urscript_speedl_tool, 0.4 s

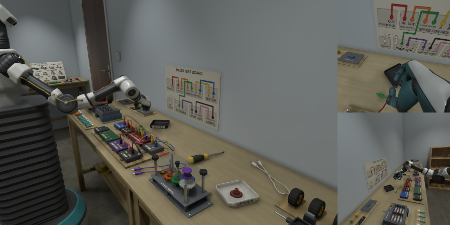R -175 399 1314, -24 85 46, 89 0 46, 8, tips 18 31 107, 18 63 108, 6 43 74, -10 40 66, -21 39 59. Base. Camera 533, -1 31 95, 100 3 0

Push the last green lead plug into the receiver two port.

speedl(in_tool([-0.086, 0.000, 0.139, -0.01, -0.01, 0.01]), a=5)
rq_move(234)
set_thumb([0.000, 0.000, 0.000])
set_index([0.000, 0.000, 0.000])
set_middle([0.000, 0.000, 0.000])
set_ring([0.000, 0.000, 0.000])
set_little([0.000, 0.000, 0.000])
set_base([0.000, 0.000, 0.000])
